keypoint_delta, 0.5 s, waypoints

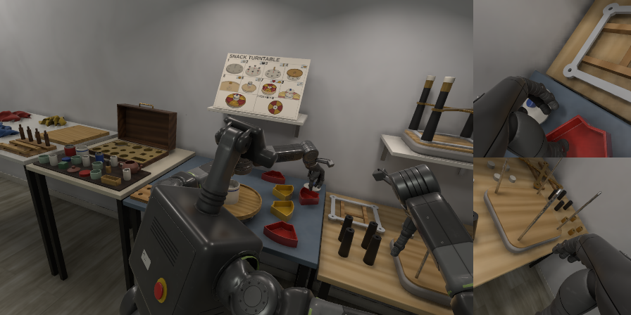R 477 401 486, 0 100 0, 97 0 23, 96, tips 15 -12 123, 21 106 124, 4 106 125, -13 107 122, -28 104 102. L 418 536 1052, -3 100 -2, -74 -4 -67, 44, tips 15 -17 124, 24 -76 125, 7 -77 125, -10 -40 66, -21 -39 60. Base. Camera 594, 3 37 93, 100 -8 0

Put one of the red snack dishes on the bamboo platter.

R500500500t500500500 L500527501507501508492501494t500495500i500505500m500505500r500500499l500500500 B500500500
